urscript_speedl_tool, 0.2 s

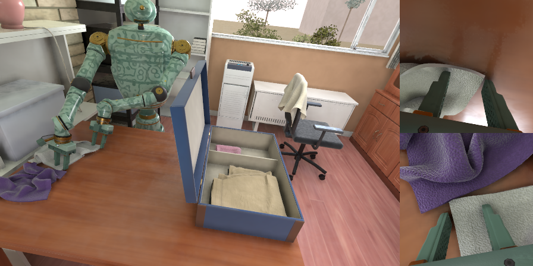R -588 693 757, -15 96 -24, -93 -5 36, 42. L -493 692 932, -18 89 -42, 96 7 -28, 43. Base. Camera 709, 5 52 85, 100 -9 0

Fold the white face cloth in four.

speedl(in_tool([0.000, 0.016, 0.001, -0.05, 0.02, -0.02]), a=5) # right
rq_move(170) # right
speedl(in_tool([0.003, -0.015, 0.005, 0.03, -0.01, -0.01]), a=5) # left
rq_move(168) # left
set_base([0.000, 0.000, 0.00])
